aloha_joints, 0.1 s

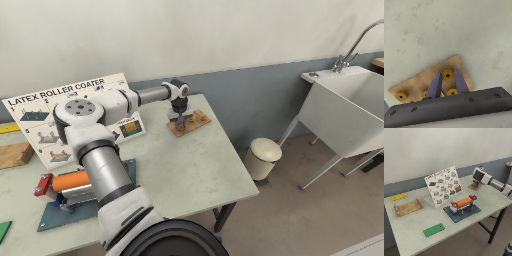R joints -31 104 106 89 76 74 -59, 793 -114 29, 1 0 -100, -8 100 0, 29. Torso joints 605. Base. Head -15 45. Camera 249 -22 579, 68 -19 -71, -27 -96 0
[-0.536, 1.810, 1.855, 1.557, 1.326, 1.291, -1.029, 0.26, 0.605, 0.000, 0.000, 0.000, -0.268, 0.788]

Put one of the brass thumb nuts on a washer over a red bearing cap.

[-0.623, 1.868, 1.830, 1.654, 1.293, 1.293, -1.161, 0.15, 0.605, 0.000, 0.000, 0.000, -0.268, 0.788]
